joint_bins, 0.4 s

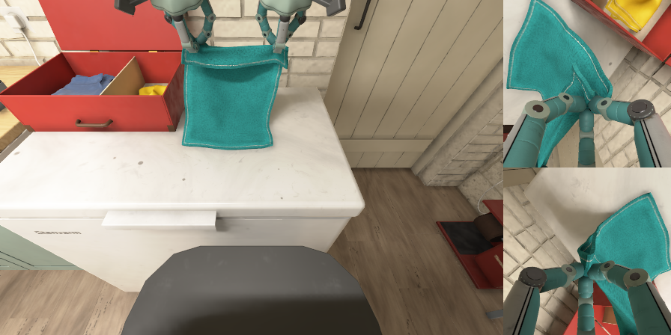R joints 129 14 -108 73 -100 93 90, 614 -54 234, 43 4 -90, -44 88 -17, 4, tips 0 -12 144, 7 5 143, -9 3 143. L joints 135 20 -120 77 -88 84 83, 616 122 234, 43 -6 -90, 48 86 17, 5, tips 0 10 143, 8 -5 142, -9 -6 143. Torso joints 217. Base. Head 0 48. Camera 105 0 401, 66 0 -75, 0 -100 0

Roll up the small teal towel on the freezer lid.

133 125 130 115 118 116 126 25 128 128 128 128 128 128 128 128 128 134 124 129 117 117 118 135 19 128 128 128 128 128 128 128 128 128 128 128 128 128 128 128
